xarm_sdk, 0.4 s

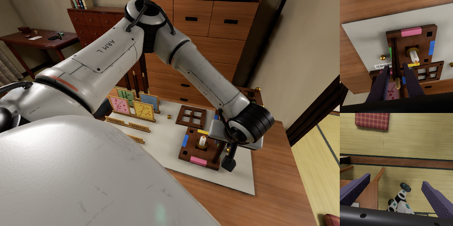R 401 -570 501, 0 0 -100, -91 -41 0, 128. L 467 135 185, 39 20 -90, -46 89 0, 32. Base. Head 46 45. Camera 126 59 624, 49 52 -70, 73 -69 0
right.set_servo_cartesian([400.5, -570.4, 501.1, 180.0, -0.1, -65.9])
right.set_gripper_position(850)
left.set_servo_cartesian([467.2, 135.2, 184.9, -180.0, 26.3, -152.8])
left.set_gripper_position(214)
base.move(0.0, 0.0, 0.0)
head.move(46.5, 44.7)

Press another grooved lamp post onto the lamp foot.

right.set_servo_cartesian([400.5, -570.3, 501.1, 180.0, -0.3, -65.8])
left.set_servo_cartesian([466.1, 135.1, 197.7, -180.0, 26.2, -152.9])
head.move(46.3, 44.7)
